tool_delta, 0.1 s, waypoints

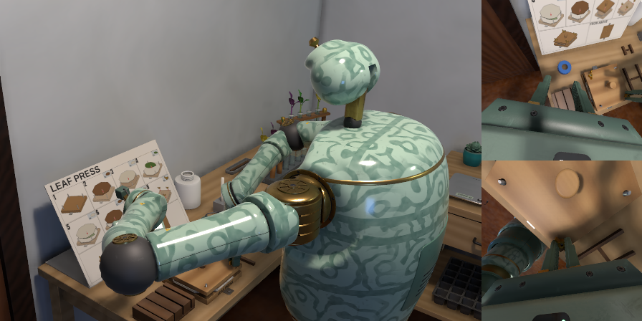R 17 881 1254, 0 100 0, -46 0 89, 13. L -231 736 1095, -27 80 54, 89 0 45, 42. Base. Camera 1759, 2 42 91, 100 -4 0

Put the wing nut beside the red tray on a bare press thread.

R499501500500501502487 L500500500500500500500 B501499500
